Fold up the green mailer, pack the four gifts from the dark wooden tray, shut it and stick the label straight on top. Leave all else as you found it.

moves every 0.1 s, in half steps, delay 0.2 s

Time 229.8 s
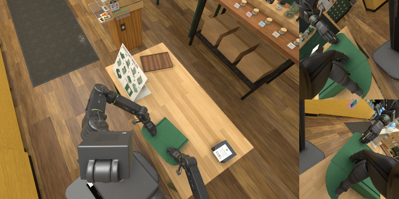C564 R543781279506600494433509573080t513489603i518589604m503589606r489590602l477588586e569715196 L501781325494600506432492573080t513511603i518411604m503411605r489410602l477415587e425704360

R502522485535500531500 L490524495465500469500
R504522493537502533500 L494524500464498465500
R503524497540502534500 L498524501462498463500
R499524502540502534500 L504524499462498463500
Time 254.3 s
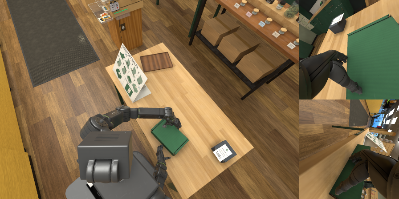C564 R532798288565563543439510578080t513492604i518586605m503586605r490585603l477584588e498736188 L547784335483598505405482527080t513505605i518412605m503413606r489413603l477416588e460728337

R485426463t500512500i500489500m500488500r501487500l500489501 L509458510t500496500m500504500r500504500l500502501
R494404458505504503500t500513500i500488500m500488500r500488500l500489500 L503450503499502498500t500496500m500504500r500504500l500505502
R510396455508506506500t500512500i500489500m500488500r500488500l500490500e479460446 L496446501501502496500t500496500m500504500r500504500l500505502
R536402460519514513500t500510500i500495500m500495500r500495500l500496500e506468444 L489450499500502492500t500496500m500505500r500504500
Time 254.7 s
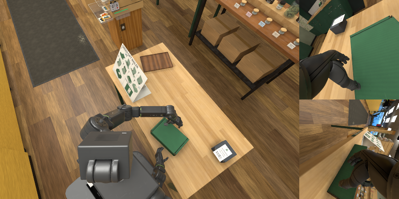C564 R530792284566563542440509580051t512506605i517571606m503570605r490571602l477570592e491733185 L550781337482598505406482529071t513499605i518413605m503418606r490418602l477420590e462726338

R562416464529522520500t500503500i500494500m500495500r500495500l500497500e531476449 L482456497500502487500t500496500m500505500r500504500l500504501
R595434469543532531500t500503500m500497500e568486448 L475466495499504484500m500505500r500504500l500505500
R619448472553538538500t500502499m500498499 L469472495500504479500t500497500m500505500r500504500l500505500
R636458474559544543500t501512497i500494498m500497499 L465478494499506477500t500497500m500505500r500504500l500504500
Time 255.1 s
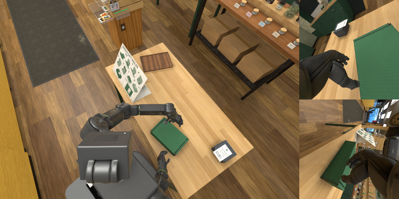C564 R534777278564564543445499584029t513519605i517561606m503561605r490560602l477562592e490727176 L549773337486599506406485530064t513494605i518413605m503424606r490423602l477425592e459725341

R647462474562548546500t500502500i500499500m500499500 L464480492499506475500t500497500m500505500r500504500l500505500
R652466471563550548500t501506499i500496499m500498500e704456457 L465480494498506473500t500497500m500505500r500504500l500505500
R654468470563550548500t500495502i500503501m500501501e687452475 L464480492498508473500t500497500m500505500r500505500l500505500
R654468470562550546500t500497501e643462495 L463480495498506473500t500497500m500505500r500505500l500505500
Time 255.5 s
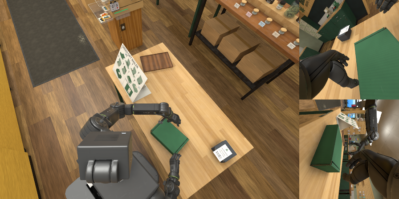C564 R553770275559564549468463587018t513525603i517555604m503557604r489558602l477560592e510725168 L544769336498600506405497532057t513491605i518413605m503429606r490427602l477431592e450727342

R650466471564548545500e595478509 L461480495498506473500t500497500m500506500r500505500l500505500
R648466472564548545500 L459482496498506473500t500497500m500506500r500505500l500505500
R647466474564548545500 L461480495500506473500t500497500m500506500r500505500l500505500
R647466474564548545500 L461482495501506475500t500496500m500506500r500505500l500505500
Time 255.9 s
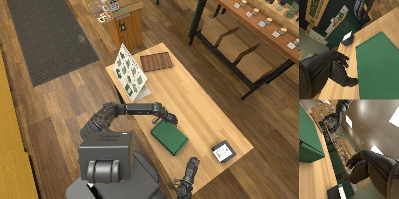C564 R577765271556563554505432573023t513522605i517557605m503558605r489558602l477560592e535719165 L539766335513599505407510536051t513488605i518413605m503436606r490433602l477438592e439727343

R639468477559546545500 L465482494499506475500m500506500r500506500l500505500
R601476482545536532500 L474486495499504482500t500496500m500506500r500506500l500505500
R557486489 Lt500496500m500506500r500506500l500505500
L491496498501502496500t500496500m500506500r500506500l500505500
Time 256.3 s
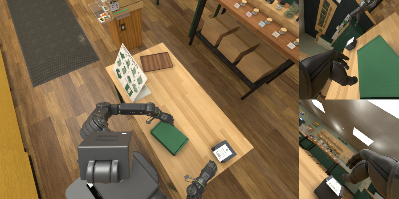C564 R600760267555558560540418542023t513522605i517557605m503558605r489558602l477560592e541720170 L534763335527596504411523539044t513484605i518413605m504443606r490439602l477443592e428726342

Lt500495500m500506500r500506500l500505500
Lt500495500m500506500r500506500l500505500
Lt500495500m500506500r500506500l500505500
R498500501500500500500 Lt500495500m500506500r500506500l500505500
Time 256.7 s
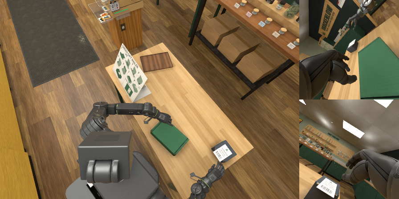C564 R608758266556555562550418528023t513522605i517557605m503558605r489558602l477560592e541722172 L532762334532595504412528540036t513480605i518413605m504450606r490447603l477449592e425725342

Lt500495500r500506500
Lt500495500r500506500
R498498499 Lt500495500
Lt500495500
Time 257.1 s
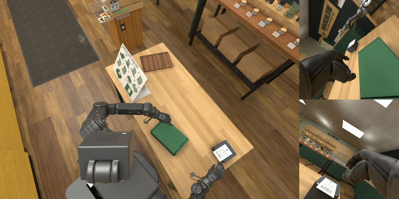C564 R608758266556555562550418528023t513522605i517557605m503558605r489558602l477560592e541722172 L532762334532595504413528540026t513474605i518413605m504457606r490454603l477455592e425725342

Lt500495500
Lt500495500
Li500501500m500501499r500496500l499497500
Lt501486494i500508502m500504497r500484500l500484500
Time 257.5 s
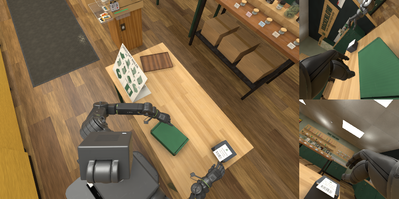C564 R608758266556555562550418528023t513522605i517557605m503558605r489558602l477560592e541722172 L532762334532595504413527540020t513468605i518413605m504458606r490458603l477456592e425725342

Lt500497499i500501500m500500499r500494500l499492500
Lt499499500i500501499r500504499l500504500
Li500497498m500499501r500506499l500506500
Lr500506499l501507500
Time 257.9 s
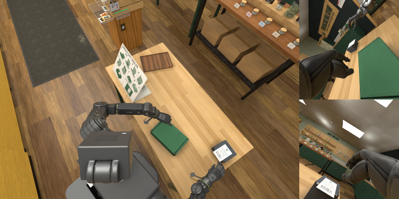C564 R608758266556555562550418528023t513522605i517557605m503558605r489558602l477560592e541722172 L532762334532595504413527540007t514460603i517421607m503459604r490448603l477446592e425725342

Li500497498r500503500l501504499
Li500497498r500503500
Lt500496498i500495498m500501499r500493501l499496500
Lt501483492i500503501m500505498r500484500l500484500
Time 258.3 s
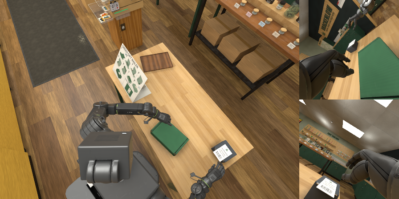C564 R608758266556555562550418528023t513522605i517557605m503558605r489558602l477560592e541722172 L532762334532595504413527540010t513462604i517421607m503458605r489456602l477454592e425725342

Lt499502500i501496498m500500501r500502500l499498501
Lm500499500r500506500l501506500
Li500496498r500506500l501507499
Li500502499r500505499l501506499
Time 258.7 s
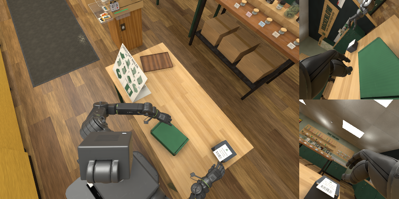C564 R608758266556555562550418528023t513522605i517557605m503558605r489558602l477560592e541722172 L532762334532595504413527540000t514453600i517422607m503460605r489447603l476445592e425725342

Li500505500
Lt499502501i500505500
Li500505500
Li500505500
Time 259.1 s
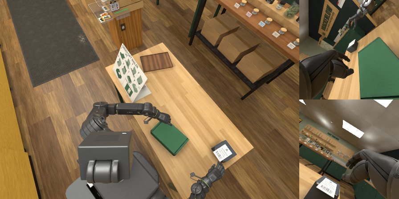C564 R608758266556555562550418528023t513522605i517557605m503558605r489558602l477560592e541722172 L532762334532595504413527540009t514461603i518421605m503459605r489457602l477455592e425725342

Li500505500
Li500505500
Li500505500
Li500505500
Li500505500
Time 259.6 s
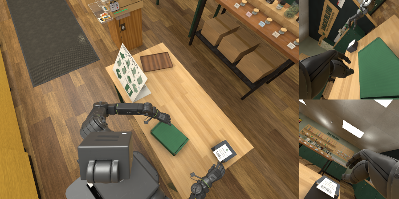C564 R608758266556555562550418528023t513522605i517557605m503558605r489558602l477560592e541722172 L532762334532595504413527540005t513462604i518429605m503458605r489458602l477456592e425725342

Li500505500
Li500505500
Li500505500
R504514505 Li500505500
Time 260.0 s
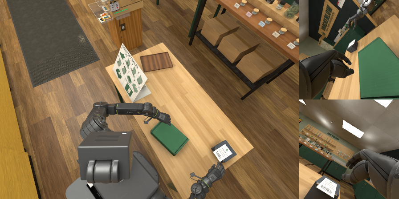C564 R608758266556555562550418528023t513522605i517557605m503558605r489558602l477560592e541722172 L532762334532595504413527540003t513462604i518435605m503458605r489458602l477456592e425725342

R515538514 Li500505500
R526562524 Li500505500
R534576529 L500500500i500505500
R535584531 Li500505500
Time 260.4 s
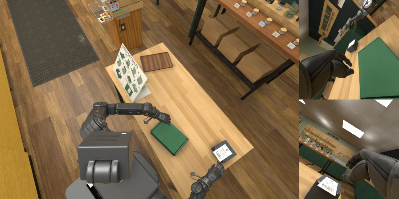C564 R609762267556555562550418528023t513522605i517557605m503558605r489558602l477560592e541723174 L532762334532595504413527540000t513462604i518441605m503458605r489458602l477456592e425725342

R535584531500502500500 Li500505500
R535578531 Li500505500
R533564532 Li500505500
R532546530 Li500505500
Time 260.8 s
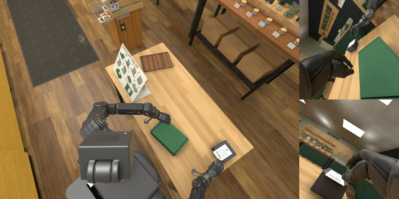C564 R615775272557555562550418527023t513522605i517557605m503558605r489558602l477560592e546728185 L533762334532595504412527540000t513462604i518447605m503458605r489458602l477456592e425725342

R530530531 Li500506500
R530520529 Li500506500
R528516529e526498553 Li500506499
R523510522e529492541 Lt500497499i500503499m500501500
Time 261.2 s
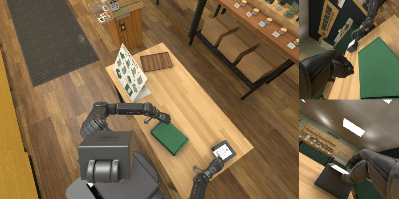C564 R620783277557555562550418527023t513522605i517557605m503558605r489558602l477560592e550732196 L532762334532595504412527540000t513463604i518453606m503458605r489458602l477456592e425725342

R515506514 Lt500495499
Li500502499
hold
hold
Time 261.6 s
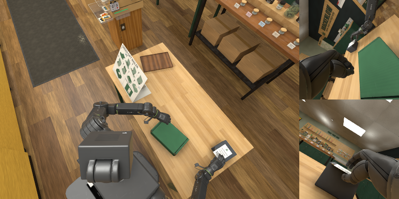C564 R624785281557555561550418527023t513522605i517557605m503558605r489558602l477560592e554731203 L532762334532595504412527540000t513463604i518454606m503458605r489458602l477456592e425725342

hold
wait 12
Rt500505500i500495500m500495500r500496500l500496500
Rr500495500l500495500
Rt500505500i500494500m500495500r500495500
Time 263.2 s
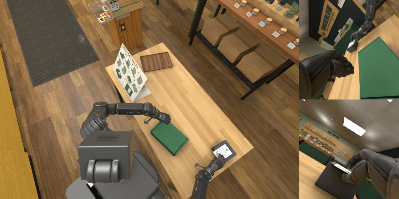C564 R624785281557555561550418527023t513522605i517557605m503558605r489558602l477560592e554731204 L532762334532595504413528540000t513462605i518454606m503458605r489458602l477456592e425725342

Rt500505500i500494500m500494500r500495500l500495500
Rt500505500i500494500m500495500r500495500l500495500
Rt500505500i500494500m500494500r500495500l500495500
Rt500505500i500494500m500494500r500495500l500494500
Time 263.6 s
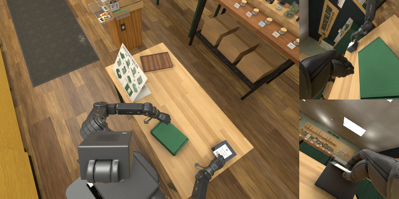C564 R624785281557555561550418527010t513528605i517550606m503551606r489552602l477554592e554731204 L532762334532595504413528540000t513462605i518454606m503458605r489458602l477456592e425725342

Rt500505500i500494500m500494500r500495500l500494500
Rt500503499m500499499r500494500l500494500
R498498501t500506498i500496498m500498498r500493500l500493500
Rt501512495i500495497m500496497r501497499
